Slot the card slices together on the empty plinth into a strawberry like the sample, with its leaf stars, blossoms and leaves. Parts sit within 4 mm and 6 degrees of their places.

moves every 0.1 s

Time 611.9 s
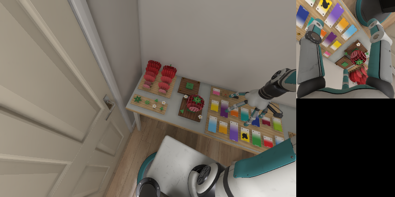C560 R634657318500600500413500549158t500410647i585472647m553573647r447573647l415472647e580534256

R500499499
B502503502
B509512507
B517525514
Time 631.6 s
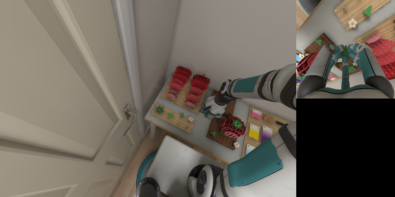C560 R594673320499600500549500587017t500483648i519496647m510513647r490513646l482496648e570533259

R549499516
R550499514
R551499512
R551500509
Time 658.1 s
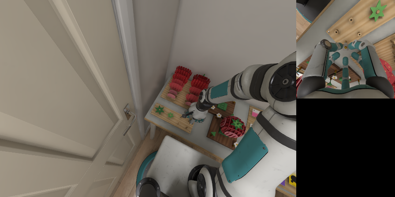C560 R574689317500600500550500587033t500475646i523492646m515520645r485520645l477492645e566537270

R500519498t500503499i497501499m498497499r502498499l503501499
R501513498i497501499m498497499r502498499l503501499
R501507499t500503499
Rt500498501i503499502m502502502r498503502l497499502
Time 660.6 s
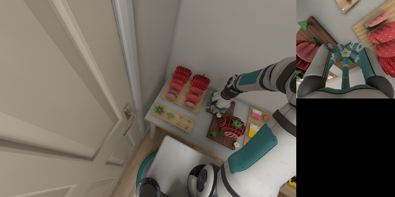C560 R606679330499600500550500586024t500480647i518494647m512516647r488517646l481494647e579539271

R548495517
R548496517
R548497517
R548498518
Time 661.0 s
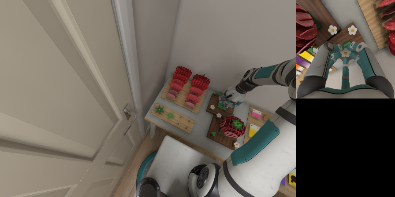C560 R630677339499600500550501586024t500480647i518494647m512516647r488517646l481494647e588546276

R549499518
R548502517
R545505516i494503497m496495497l507502497
R540508515
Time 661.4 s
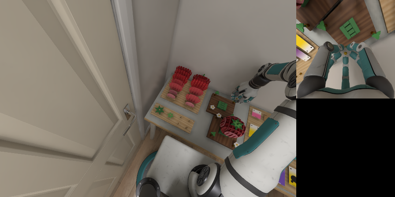C561 R649678346499600500550501586024t500480647i518494647m512516647r488517646l481494647e599557282

R530513511
R519515506
R508513502
R502509500
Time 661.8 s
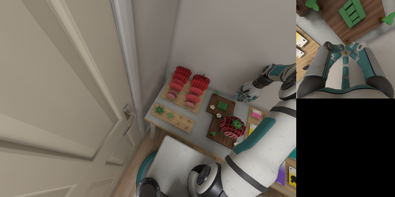C561 R660684350499600500550501586024t500481647i518494647m512516647r488517647l481494647e605565286

hold
R499500499500501500500
hold
hold
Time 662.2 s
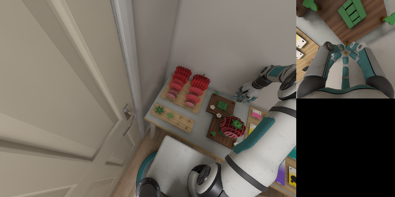C561 R660686350500600500551501586024t500481647i518494647m512516647r488517647l481494647e606566286

R499503502497499502500
R499507505495498505500
R499509503496499504500
R500508500t500505497i494501497
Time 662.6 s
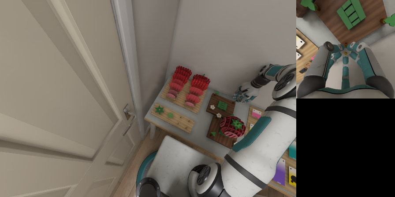C561 R660689351495600494549508587024t500481647i518494647m512516647r488517647l481494647e607571289

R499507499
R499507499
R500506499
R500505499
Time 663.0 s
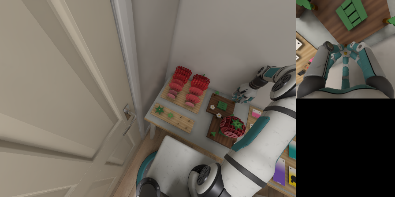C561 R660692352495600494550507587024t500481646i518494647m512516647r488517646l481494647e608573290

R500504499
R499502499
hold
hold
